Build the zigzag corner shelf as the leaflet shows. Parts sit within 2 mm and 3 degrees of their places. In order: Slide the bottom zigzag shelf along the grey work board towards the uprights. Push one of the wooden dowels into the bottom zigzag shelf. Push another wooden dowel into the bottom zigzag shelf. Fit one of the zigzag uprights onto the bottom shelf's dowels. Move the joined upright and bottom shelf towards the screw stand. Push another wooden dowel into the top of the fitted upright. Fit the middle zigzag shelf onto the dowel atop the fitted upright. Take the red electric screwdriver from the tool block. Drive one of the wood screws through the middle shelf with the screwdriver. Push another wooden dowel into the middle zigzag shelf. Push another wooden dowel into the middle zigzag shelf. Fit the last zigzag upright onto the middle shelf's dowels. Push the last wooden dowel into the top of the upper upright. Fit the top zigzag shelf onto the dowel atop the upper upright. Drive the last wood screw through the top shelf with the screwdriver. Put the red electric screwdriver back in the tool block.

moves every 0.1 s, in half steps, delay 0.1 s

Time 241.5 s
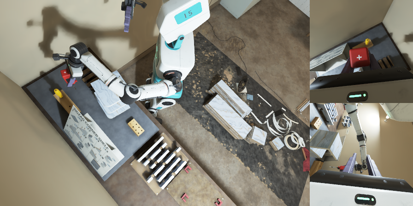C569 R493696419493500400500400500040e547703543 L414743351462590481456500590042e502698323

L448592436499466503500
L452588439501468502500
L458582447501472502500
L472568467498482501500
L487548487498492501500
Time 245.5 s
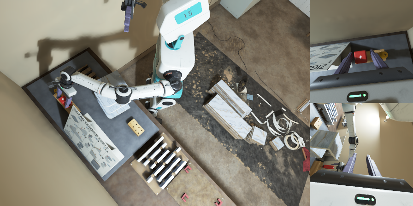C569 R493696419493500400500400500040e547703543 L400777335468590470431499573070e493717330

L504414500
L512408501
L521400503
L530394503
L535398503
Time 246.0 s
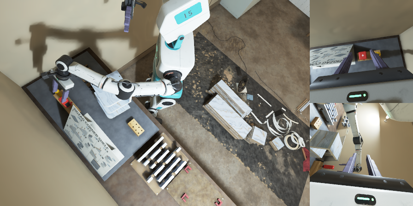C569 R493696419493500400500400500040e547703543 L404751336468590470431499573070e495706332

L530410503
L523430502
L517452503
L509476500
hold
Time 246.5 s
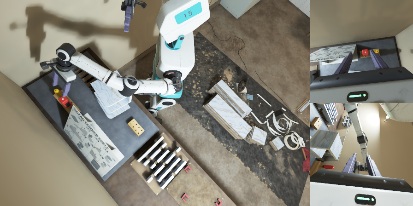C569 R493696419493500400500400500040e547703543 L411732337468590470431499573070e499696333

hold
hold
hold
hold
hold
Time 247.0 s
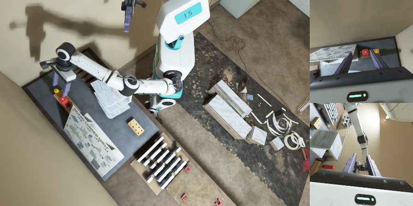C569 R493696419493500400500400500040e547703543 L411732336468590470431500572070e499696333

hold
hold
hold
hold
hold
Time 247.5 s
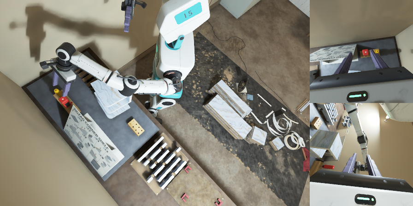C569 R493696419493500400500400500040e547703543 L411732336468590470431500572070e499696333

done
